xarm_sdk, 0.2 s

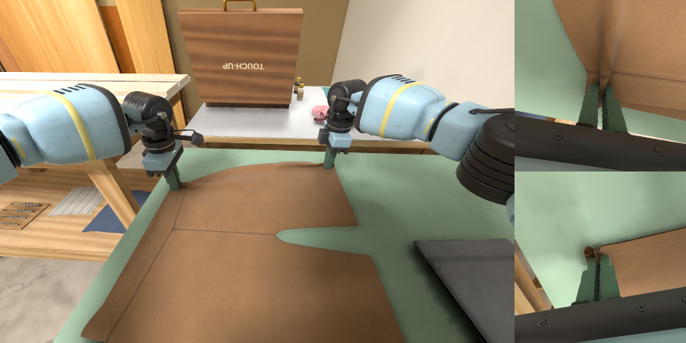R 694 -303 15, 0 1 -100, -98 19 0, 4. L 667 148 16, 1 -1 -100, -98 19 -1, 7. Base. Head -9 39. Camera 238 -13 385, 77 -12 -63, -15 -99 0
right.set_servo_cartesian([694.0, -303.1, 15.3, 179.9, 0.3, -101.1])
right.set_gripper_position(27)
left.set_servo_cartesian([667.1, 148.4, 16.0, -179.3, -0.2, -101.0])
left.set_gripper_position(55)
base.move(0.0, 0.0, 0.0)
head.move(-8.6, 39.0)

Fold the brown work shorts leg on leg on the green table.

right.set_servo_cartesian([691.8, -303.8, 29.9, 182.5, -0.2, -101.1])
right.set_gripper_position(0)
left.set_servo_cartesian([665.7, 149.6, 23.3, -176.7, 0.2, -101.1])
left.set_gripper_position(60)
base.move(-0.1, 0.0, 0.0)
head.move(-8.6, 39.1)
